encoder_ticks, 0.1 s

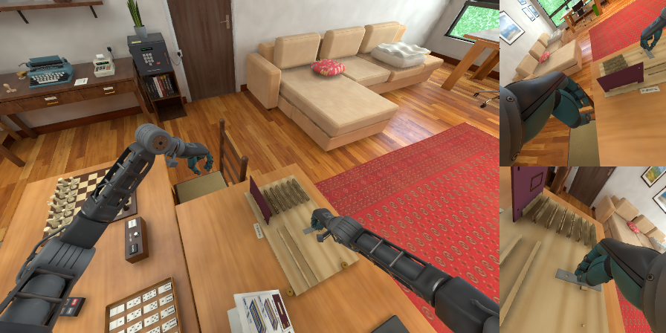R joints 76 23 -117 64 -116 22 -142, 654 -110 46, 1 -1 -100, 88 48 0, 0, tips 15 44 124, 24 51 126, 6 53 125, -10 41 61. L joints 32 46 -13 95 60 -80 -11, 594 356 285, -1 -1 -100, -90 44 0, 20, tips 15 -30 124, 24 -65 126, 6 -64 125, -10 -41 66. Torso joints 454. Base. Camera 233 28 816, 62 24 -75, 36 -93 0
2912,2312,722,2782,731,2296,427,0,15,44,124,24,51,126,6,53,125,-10,41,61,2411,2566,1899,3131,2730,1142,1928,20,15,-30,124,24,-65,126,6,-64,125,-10,-41,66,454,0,0,2048

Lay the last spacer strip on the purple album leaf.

2907,2305,720,2769,746,2288,409,0,16,48,123,23,48,125,6,52,125,-10,41,61,2411,2566,1900,3131,2731,1142,1927,20,15,-30,124,24,-65,126,6,-65,125,-10,-41,66,454,0,0,2048
